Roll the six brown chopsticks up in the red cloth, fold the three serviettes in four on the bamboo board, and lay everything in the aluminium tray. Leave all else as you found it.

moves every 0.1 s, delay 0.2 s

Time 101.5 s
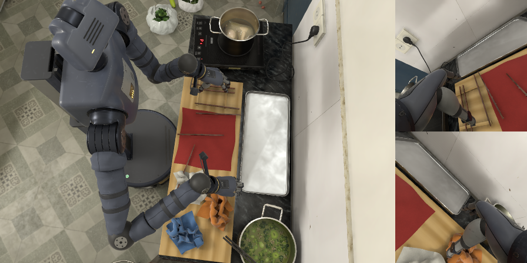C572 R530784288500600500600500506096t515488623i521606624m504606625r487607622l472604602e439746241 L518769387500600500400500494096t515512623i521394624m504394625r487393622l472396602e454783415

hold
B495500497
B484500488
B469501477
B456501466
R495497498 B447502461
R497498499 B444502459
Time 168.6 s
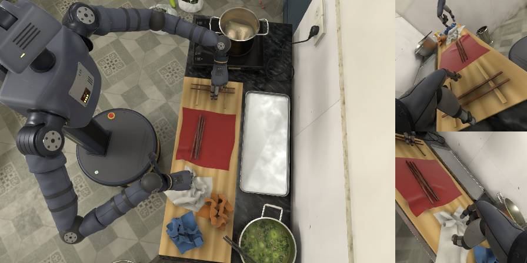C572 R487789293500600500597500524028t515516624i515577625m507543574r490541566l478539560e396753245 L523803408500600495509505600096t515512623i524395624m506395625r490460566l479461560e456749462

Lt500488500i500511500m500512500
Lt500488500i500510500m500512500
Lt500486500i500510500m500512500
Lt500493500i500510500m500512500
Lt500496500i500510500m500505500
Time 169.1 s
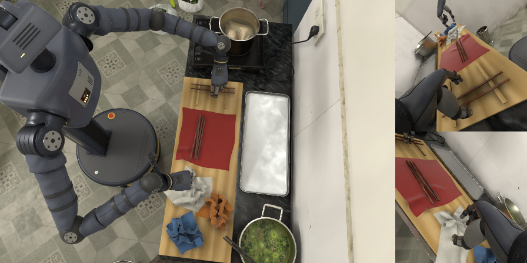C572 R487789293500600500597500524028t515516624i515577625m507543574r490541566l478539560e396753245 L523803408500600495509505600071t515495624i524409626m506409625r490460566l479461560e456749462

Lt500498500i500504500m500505500
Li500505500m500504500
Lt500501500i500502500m500501500
Lt500496499i500505499m500502499r500500499l500500499
Lt500499500i500501500m500501500r500500501l500499500
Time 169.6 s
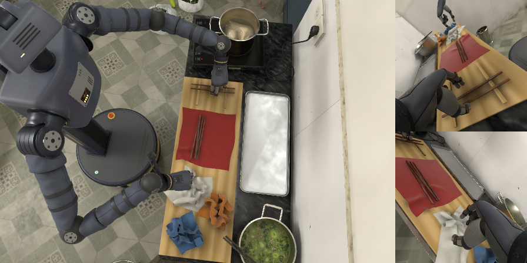C572 R487789293500600500597500524028t515516624i515577625m507543574r490541566l478539560e396753245 L523803408500600495509505600046t515484625i524422626m506423626r490460566l479461560e456749461

Lt500495499i500502499m500503499r500500499l500500499
Lt499500500i500499500m500501500r500500501l500500501
Li500499500
hold
Lt500501500
L500502501m500499500
L499504501501501500500
L499506501
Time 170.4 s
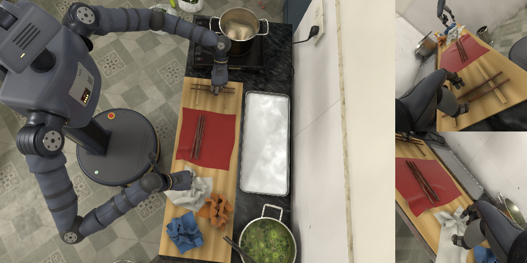C572 R487789293500600500597500524028t515516624i515577625m507543574r490541566l478539560e396753245 L523803408500600495509505600041t515482624i524425625m506425625r490460566l479461560e456749461

L499506501502501500500
L499506501
L499505500502500500500
L499506501502500500500
L499505501
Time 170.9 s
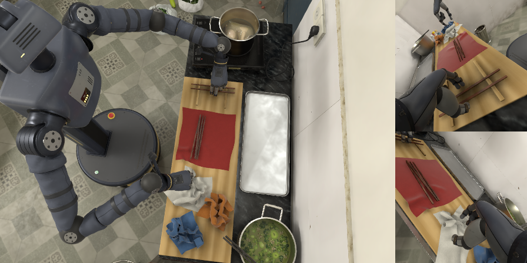C572 R487789293500600500597500524028t515516624i515577625m507543574r490541566l478539560e396753245 L522806408500600498510502599042t515482624i524425625m506424625r490460566l479461560e456749461

L500504501501501500500
L500502500
hold
hold
hold
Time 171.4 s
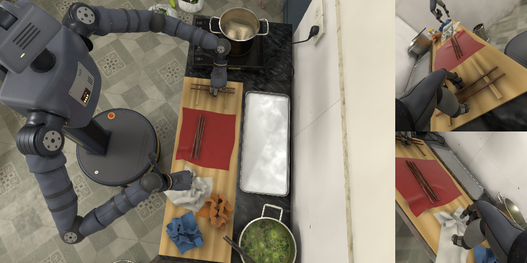C572 R487789293500600500597500524028t515516624i515577625m507543574r490541566l478539560e396753245 L522808409500600500511500599042t515482624i524425625m506424625r490460566l479461560e456750460

Lt500496500i500505500m500504500
hold
Lt500496500i500505500m500504500
Lt500496500i500505500m500504500
Li500505500m500504500
Lt500497500i500505500m500504500
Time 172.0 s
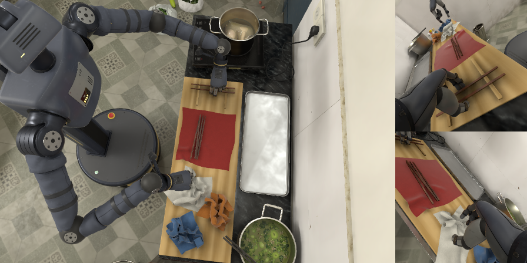C572 R487789293500600500597500524028t515516624i515577625m507543574r490541566l478539560e396753245 L522808409500600500511500599034t515478624i524430625m506429625r490460566l479461560e456750460

Lt500497500i500505500m500504500
Lt500496500i500505500m500504500
Li500505500m500504500
Lt500496500i500506500m500504500
Lt500496500i500506500m500504500
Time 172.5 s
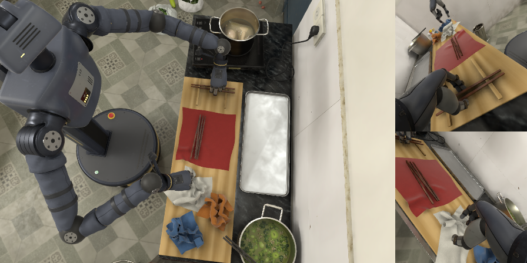C572 R487789293500600500597500524028t515516624i515577625m507543574r490541566l478539560e396753245 L522808409500600500511500599022t515473624i524438626m506435625r490460566l479461560e456750460

Lt500496500i500506500m500504500
Lt500496500i500506499m500504500
Lt500496500m500504500
Lt500501500i500501499m500504500
Lt500501500m500505500
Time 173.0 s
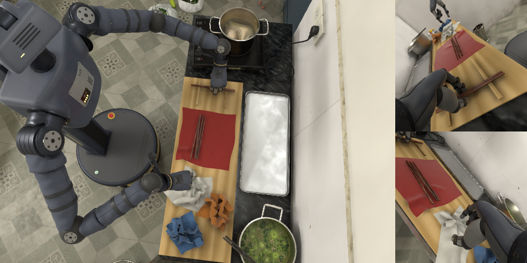C572 R487789293500600500597500524028t515516624i515577625m507543574r490541566l478539560e396753245 L522808409500600500511500599011t515469624i524445626m506441625r490460566l479461560e456750460

Li499500500m500505500
Lt501494499i499502500m500500499r500500499l500500499
Lt501489497i499504499m500501498r500500497l500500497
Ll501500497
Lt501491498m500503499r500500497
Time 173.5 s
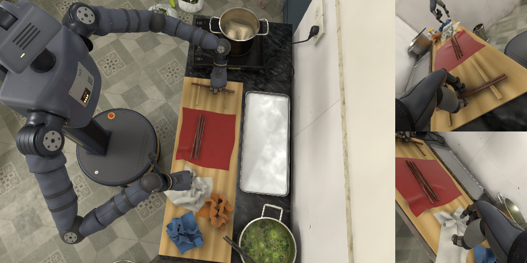C572 R486789293500600500597500524028t515516624i515577625m507543574r490541566l478539560e396753245 L522808409500600500511500599010t515471625i524446625m506445626r490460566l479461560e456750460

Lr500500497l501499498
Li499505498r500500497l500500498
Lt501493498r500500497l500500498
Lr500500497l500500498
Lt501492498r500499498l500499498
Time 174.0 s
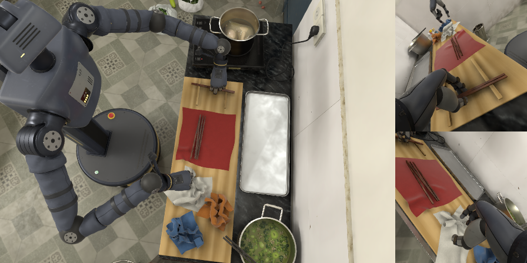C572 R487789293500600500597500524028t515516624i515577625m507543574r490541566l478539560e396753245 L522808409500600500511500599008t515468624i524446625m507444625r490460561l479460555e456750460

Ll500499498
Lr499499499
Lr499499499l500499499
hold
Lr500499499
Lr500499499
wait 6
Lm499504498
hold
hold
Lm500503499
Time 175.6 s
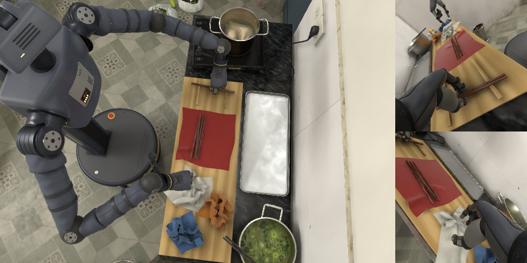C572 R487789293500600500597500524028t515516624i515577625m507543574r490541566l478539560e396753245 L522808409500600500511500599008t515468624i524446625m506444625r490458557l478459552e456750460

hold
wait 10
L500496500
L500492500
L500490500
L500491500
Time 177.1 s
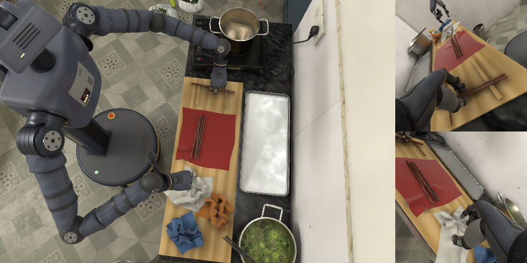C572 R487789293500600500597500524028t515516624i515577625m507543574r490541566l478539560e396753245 L522808409500600500511500599008t515468624i524446625m506444625r490458557l478459552e456750460

L500491500
L500490500t502492498
L500490500m500504498
L500491500
Lt501492498
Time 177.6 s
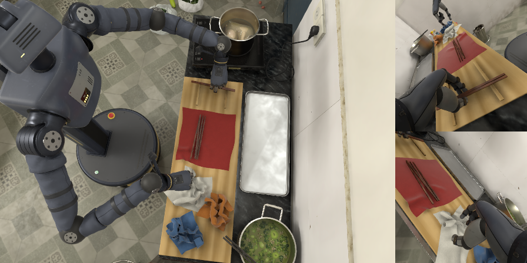C572 R487789293500600500597500524028t515516624i515577625m507543574r490541566l478539560e396753245 L522803409500600500511500599008t515468624i524446625m506444625r490458557l478459552e456748462

hold
L500500500m500503499
hold
hold
hold
